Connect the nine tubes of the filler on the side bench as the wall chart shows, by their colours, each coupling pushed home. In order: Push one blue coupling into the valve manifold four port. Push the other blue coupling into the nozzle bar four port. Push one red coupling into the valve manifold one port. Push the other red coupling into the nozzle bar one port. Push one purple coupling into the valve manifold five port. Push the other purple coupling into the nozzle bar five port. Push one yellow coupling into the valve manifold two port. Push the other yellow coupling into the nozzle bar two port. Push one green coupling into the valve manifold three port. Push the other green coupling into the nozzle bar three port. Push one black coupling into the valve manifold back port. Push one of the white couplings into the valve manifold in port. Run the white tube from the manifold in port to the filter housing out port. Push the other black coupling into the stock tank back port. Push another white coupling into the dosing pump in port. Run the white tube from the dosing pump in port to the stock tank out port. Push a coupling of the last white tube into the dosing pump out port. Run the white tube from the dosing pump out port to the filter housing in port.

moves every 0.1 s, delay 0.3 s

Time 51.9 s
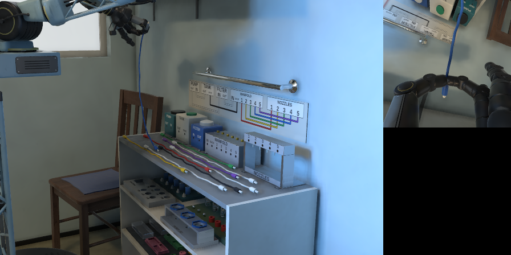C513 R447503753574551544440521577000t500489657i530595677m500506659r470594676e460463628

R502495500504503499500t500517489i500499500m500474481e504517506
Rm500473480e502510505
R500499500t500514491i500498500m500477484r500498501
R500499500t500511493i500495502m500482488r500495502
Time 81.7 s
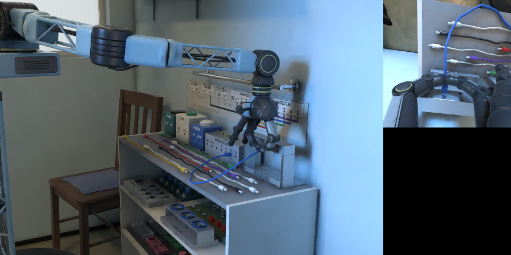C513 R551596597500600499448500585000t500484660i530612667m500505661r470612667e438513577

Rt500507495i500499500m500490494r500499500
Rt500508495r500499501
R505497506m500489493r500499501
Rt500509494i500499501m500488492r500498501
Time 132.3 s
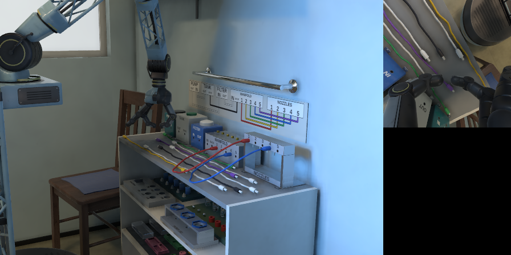C513 R462604723497600495401497510014t500480658i530624658m500518660r470625657e440442662

R504527512502489499500
R499523509501497499500
R498513504
R499504501
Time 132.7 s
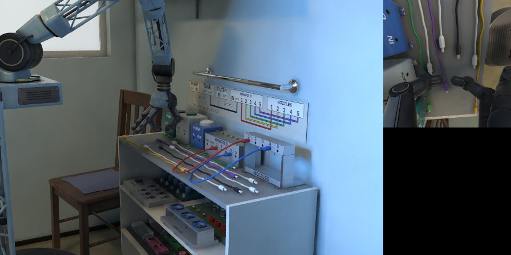C513 R468610728498600499407497463014t500480658i530624658m500518660r470625657e447452657

hold
R500499500
hold
hold
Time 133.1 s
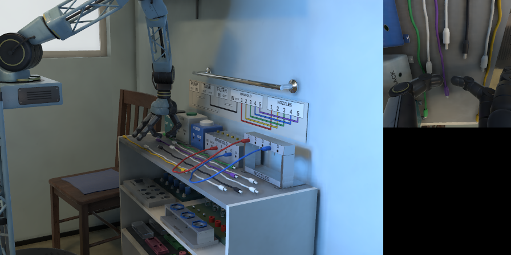C513 R468617730498600500408498461014t500480658i530624658m500518660r470625657e450457661

hold
R501500499
hold
hold
hold
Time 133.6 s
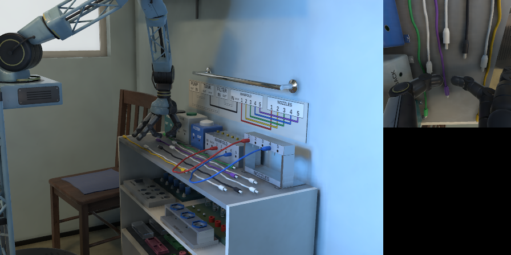C513 R468617730498600500408499461014t500480658i530624658m500518660r470625657e450457661

R496502509
R492504517499499500500
R492509518
R493512515
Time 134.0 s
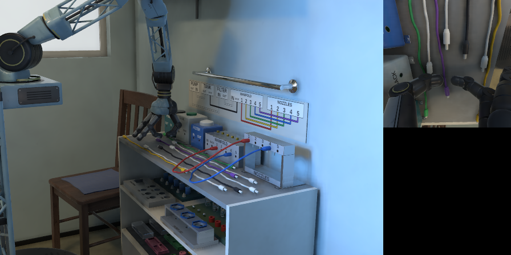C513 R468617730498600500408499461014t500480658i530624658m500518660r470625657e450457661

R496513509
R498512505
R499510503
R499507501t500502500m500498500
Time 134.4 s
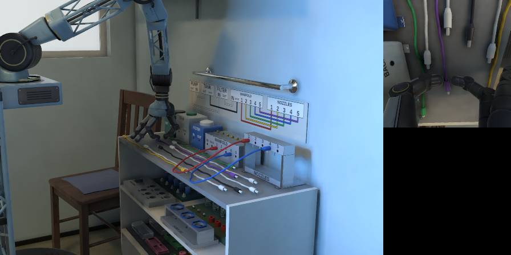C513 R465621737498600499408498460014t500480658i530624658m500518660r470625657e451460668

Rt500505500m500495500
R500501499
Rt500504500m500495500
Rt500504500m500495500
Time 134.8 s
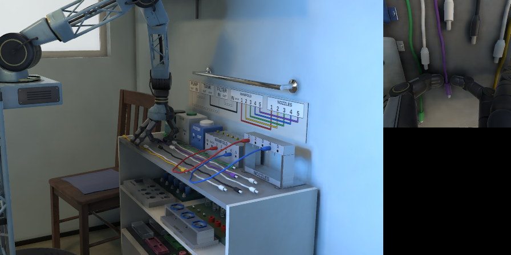C513 R464625738498600499408498460012t500481658i530624658m500517660r470625657e452463671

Rm500495500
Rt500504500m500495500
Rt500505499m500494499
Rt500500499m500498499
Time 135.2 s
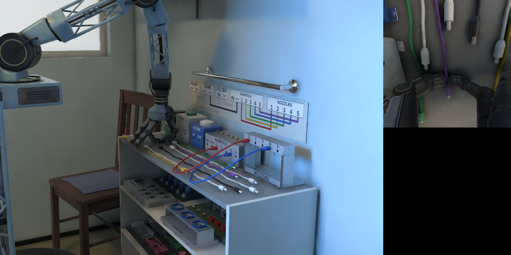C513 R464625738499600499408498460002t500485658i530624658m500511660r470625657e452463671

Rt500507495i500499501m500487492r500496503
Rt500514490i500496504m500477484r500493506
Rt500520487i500492507m500471478r500493506
R500498500t500518488i500491507r500492506
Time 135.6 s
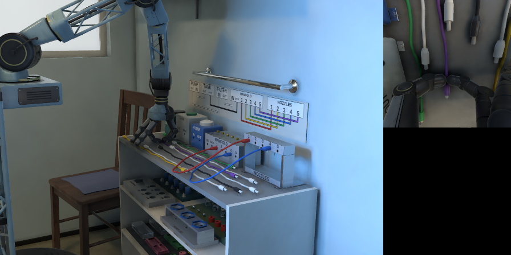C513 R464625738499600499408498460000t500486659i530624658m500510661r470625657e452463671

R500487500i500492506m500474480r500492506
R500474501500501499500t500517488i500492506r500492506
R498459503502504497500t500515491i500492505m500477484r500492505
R497449504503508495500t500512493i500492505m500482488r500492505
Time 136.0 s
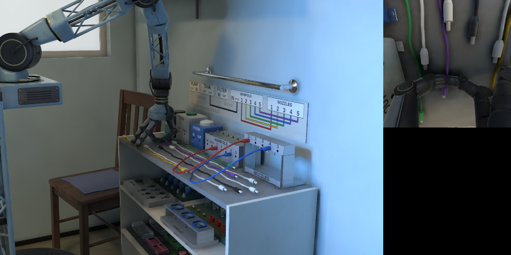C513 R464624738498600499408497460000t500489657i530616664m500506659r470618662e452463670

R496446505504512493500t500509495i500492505m500486492r500492505e471456487
R496447505505513493500t500512493i500492504m500482488r500492505e471460483
R497448505506513492500t500514491i500495503m500479485r500492505e469462483
R497448506507512492500t500517489i500497501m500475481r500491504e468464481
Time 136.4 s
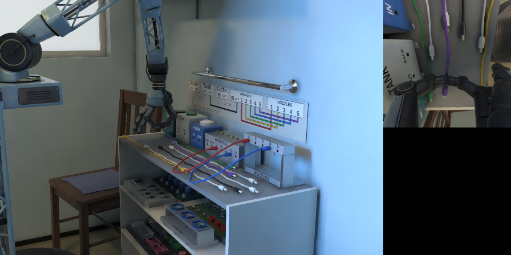C513 R464605740504600502405504468000t500488657i530606671m500506659r470608669e445449667

R498448508509511491500t500518488i500497501m500473479r500493503e469468478
R501447508510511490500i500498501r500495502e472473474
R502447508511510489500i500497501e474477471
R503447509512510488500i500497501m500472479e475480471
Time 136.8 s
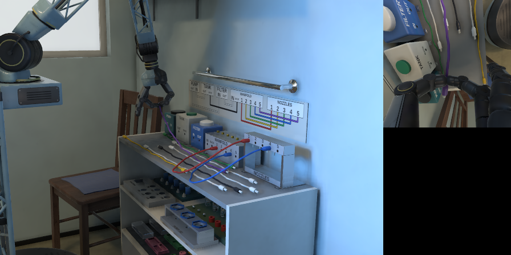C513 R462582742518598510402519488000t500489657i530599675m500506659r470597675e431432660

R504448510513511488500e467477481
R504449510514511488500e455470494
R502449509515511489500i500499500e447467501
R502447509516511489500e445470501
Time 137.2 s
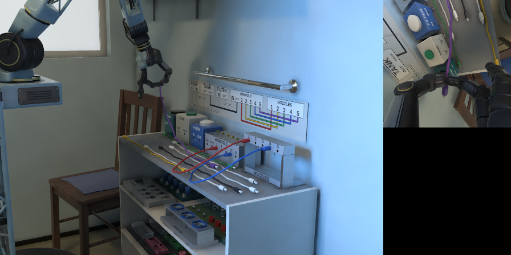C513 R464558746537591521407536509000t500489657i530595676m500506659r470595676e418421649

R502450507517512491500e449476500
R500453506518513493500e455481498
R499462504517511495500e466487496
R500476502512507497500
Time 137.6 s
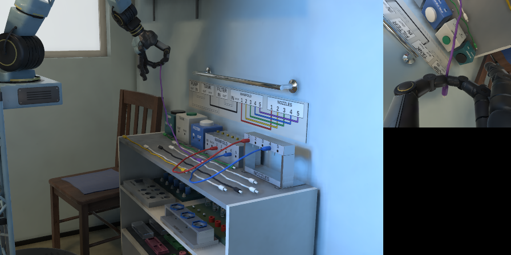C513 R466535750556577532418546534000t500489657i530594676m500506659r470595676e396408648

R501487501508505498500
R501491501506504499500e507504488
R500491502506504499500e520509479
R501490501506504499500m500474480e532515471
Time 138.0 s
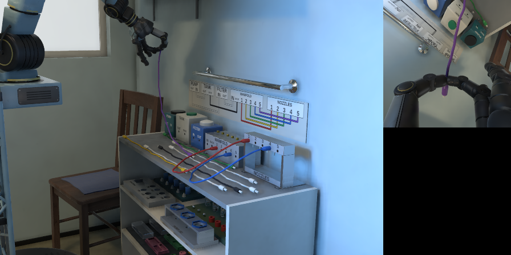C513 R465521752565566538427541554000t500489657i530594676m500506659r470595676e381401647

R501490501506504499500e540521466
R500489501507504499500m500472479e544527465
R500489501507504499500e545531467
R500489501507503499500e545534470
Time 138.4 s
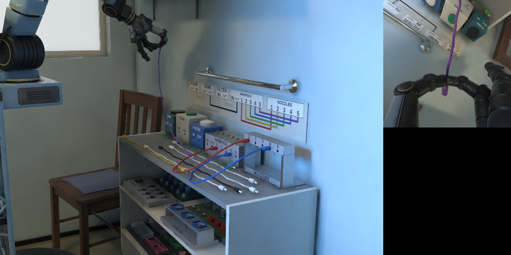C513 R466517753569561539431537562000t500489657i530594676m500506659r470595676e388405639

R500490501507503499500e545537473
R500490501507504499500e545540477
R500490501507504500500e544543482
R500490502507504500500e543544485
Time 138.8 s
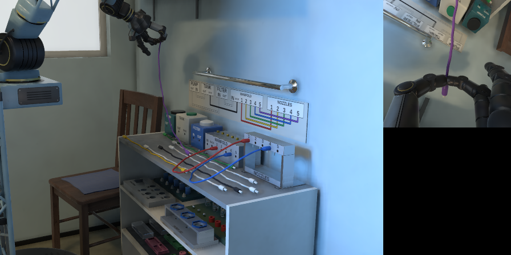C513 R466512753571556541435531570000t500489657i530594676m500506659r470595676e406417624

R500490501506504499500e542546490
R500489501507504499500e540547494
R499483502508504500500e538549497
R499477503510505500500e537551501
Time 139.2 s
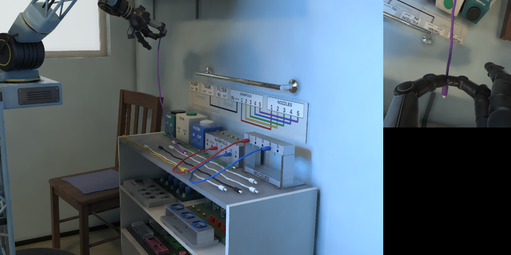C513 R466507753574552543439523576000t500489657i530594676m500506659r470595676e425435615

R498475503510505500500e533548506
R497473501508504500500e522533507
R496473500506503500500e513520508
R496477500504502500500t500516489m500475481e510515508
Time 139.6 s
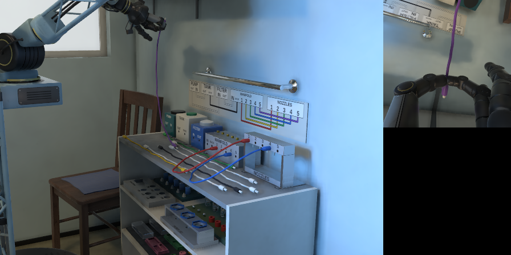C513 R465498754576547544445513582000t500489657i530594676m500506659r470595676e441457612

R497482501503502499500t500518488m500473479e506507507
R497486500502501499500m500472479e500498504
R496488500501501500500t500516489i500499501m500475482r500499501
R498491500501501500500t500513492i500496502m500479486r500495502
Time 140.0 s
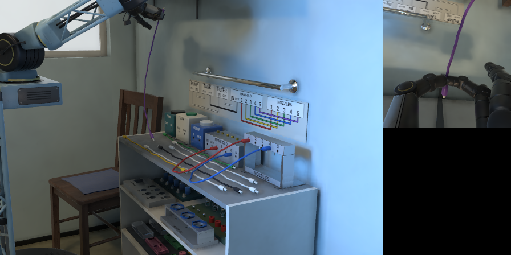C513 R464488754578544545448505585000t500489657i530594676m500506659r470595676e448468614

R499495500t500510494i500494503m500484490r500494503
R499496499t500509495i500497501m500486492r500497501
Ri500501499r500501499
Ri500503498r500503499
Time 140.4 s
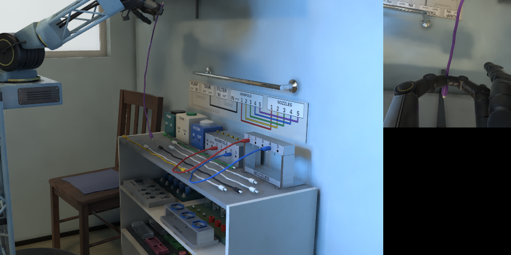C513 R463483754579543545449504586000t500489658i530592677m500506660r470592677e448467616

Ri500504499r500504499
Ri500503499
Rr500501499
R497499499
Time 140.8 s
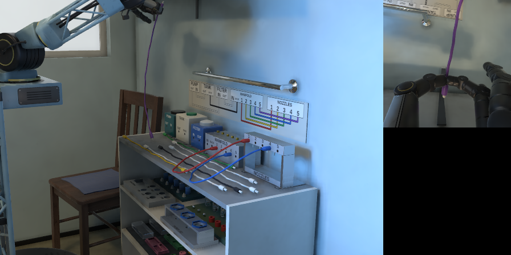C513 R463482754579542545449504586000t500488658i530592677m500506660r470592677e448467615

R490499495e501502499
R481500490501500500500e506512502
R473501486e513523508
R474500483t500511493m500483489r500501500e516528510
R490501480t500513491m500480486e509524496
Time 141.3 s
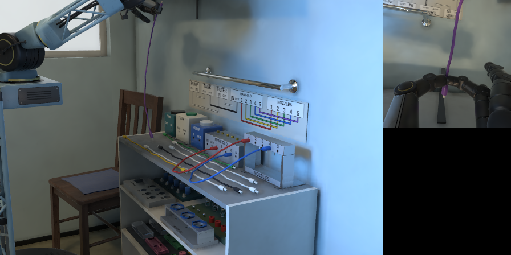C513 R461482753579542545449504586000t500488658i530594676m500506660r470594676e448467615

R508502476t500515490m500477484
R521503473t500516489m500476482r500499500
R526504472500500501500t500513492i500498501m500481487r500497501
R526507470499500503500t500509494i500497502m500485491r500496502
